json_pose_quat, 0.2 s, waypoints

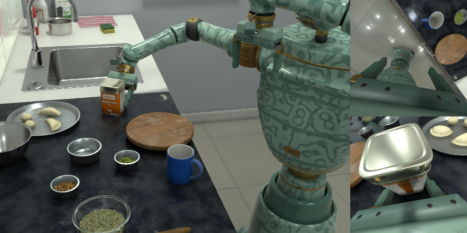R 417 -610 24, 70 32 -65, 42 -91 0, 73. L 410 -46 322, 0 0 -100, 0 -100 0, 110. Camera 1326 455 736, -67 -56 -48, -65 76 2
{"right": {"position": [0.417, -0.610, 0.024], "rotation": [0.088, -0.886, -0.194, -0.411], "gripper": 0.073}, "left": {"position": [0.410, -0.046, 0.322], "rotation": [0.001, -1.000, 0.000, 0.001], "gripper": 0.110}}

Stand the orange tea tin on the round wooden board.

{"right": {"position": [0.417, -0.610, 0.049], "gripper": 0.064}, "left": {"position": [0.410, -0.045, 0.323], "rotation": [0.000, -1.000, 0.000, 0.000]}}
